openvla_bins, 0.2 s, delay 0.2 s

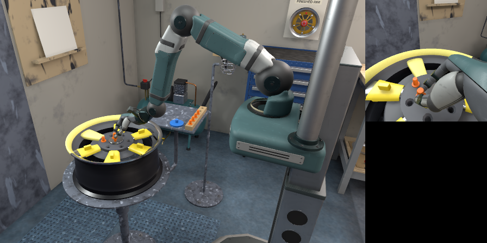R -291 54 1181, -62 78 8, -43 -42 79, 2, tips 15 33 124, 16 57 126, 7 45 63. Base. Camera 698, 2 -89 -46

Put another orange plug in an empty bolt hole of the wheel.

119 132 126 126 125 128 1 128 128 128 128 128 128 128 128 128 128 128 128
